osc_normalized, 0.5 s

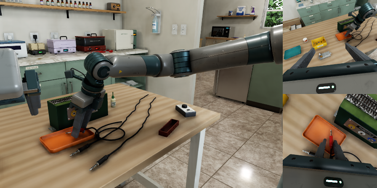R 711 111 27, 35 8 -93, 23 -97 0, 30. L 525 436 254, 72 -40 -56, -47 -88 3, 128. Camera 160 551 391, 52 -80 -31, -83 -55 2

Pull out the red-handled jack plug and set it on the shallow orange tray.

[-0.121, -0.030, 0.564, 0.028, -0.128, 0.000, -0.24, 0.000, 0.000, 0.000, 0.000, 0.000, 0.000, -1.00]
